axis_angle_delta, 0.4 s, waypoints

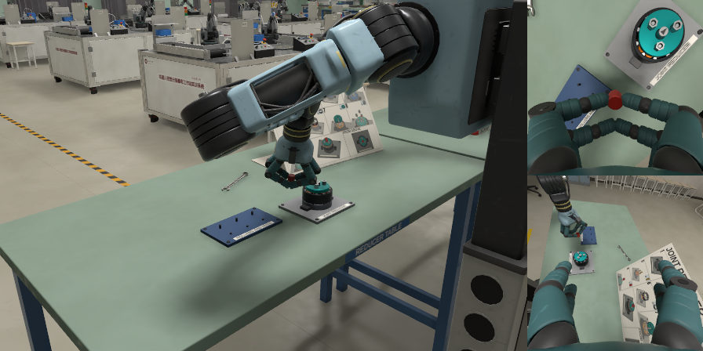R 418 -216 345, 30 76 -58, 95 -22 21, 112, tips 19 -66 131, 19 66 131, -19 66 131, -19 -66 131. L 341 139 93, 20 -8 -98, -80 -59 -11, 11, tips 19 14 108, 19 -14 108, -19 -5 108, -19 6 108. Base. Camera -345 885 525, 67 -64 -37, -70 -72 -1

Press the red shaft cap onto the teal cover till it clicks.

right position: 0.1 -0.1 0.0; rotation: 0.96 0.03 0.28 0.1; ring: 0.0 0.0 0.0
left position: 0.2 -9.6 -1.6; rotation: 0.02 0.69 -0.72 9.0; gripper: 0.0; thumb: 0.0 -0.7 -0.4; index: 0.0 1.0 -0.7; middle: 0.0 0.9 -0.7; ring: 0.0 -0.9 -0.7
base: 0.0 0.0 0.0
